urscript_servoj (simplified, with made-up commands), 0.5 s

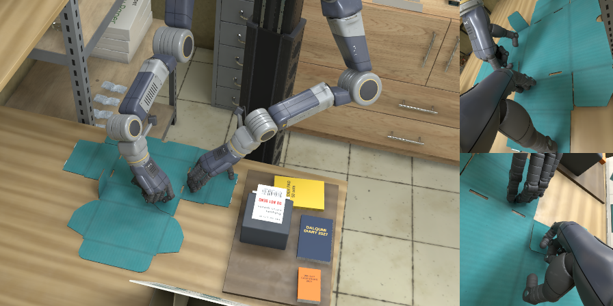R joints -16 43 15 35 14 -73 -89, 558 -58 864, 5 -23 -97, 3 97 -23, 29, tips 16 16 107, 16 78 107, 6 44 74, -10 40 67, -21 39 60. L joints 64 26 -103 86 37 -43 -19, 430 63 865, 3 -2 -100, -66 75 -3, 96, tips 15 11 123, 21 -106 124, 4 -105 125, -13 -107 122, -28 -104 102. Torso joints 748. Base. Camera 1413 523 2174, -62 -26 -74, -45 89 6
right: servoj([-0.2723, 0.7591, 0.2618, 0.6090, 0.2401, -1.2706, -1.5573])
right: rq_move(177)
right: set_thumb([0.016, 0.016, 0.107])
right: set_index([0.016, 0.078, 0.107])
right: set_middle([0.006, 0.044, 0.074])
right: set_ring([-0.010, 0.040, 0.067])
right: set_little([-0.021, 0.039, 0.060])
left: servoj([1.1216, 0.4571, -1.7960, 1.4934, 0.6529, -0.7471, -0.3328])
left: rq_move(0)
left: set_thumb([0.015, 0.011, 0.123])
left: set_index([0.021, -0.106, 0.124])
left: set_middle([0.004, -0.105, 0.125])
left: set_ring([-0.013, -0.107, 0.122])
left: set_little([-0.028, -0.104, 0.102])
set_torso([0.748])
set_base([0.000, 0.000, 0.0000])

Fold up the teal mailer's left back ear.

right: servoj([-0.2793, 0.7499, 0.2554, 0.7342, 0.2383, -1.3812, -1.5198])
right: rq_move(178)
right: set_index([0.015, 0.077, 0.108])
right: set_ring([-0.010, 0.041, 0.066])
right: set_little([-0.021, 0.039, 0.059])
left: servoj([1.0979, 0.4537, -1.7804, 1.4656, 0.6453, -0.7609, -0.3253])
left: rq_move(25)
left: set_thumb([0.018, 0.008, 0.124])
left: set_middle([0.003, -0.099, 0.127])
set_base([0.000, 0.000, -0.0001])
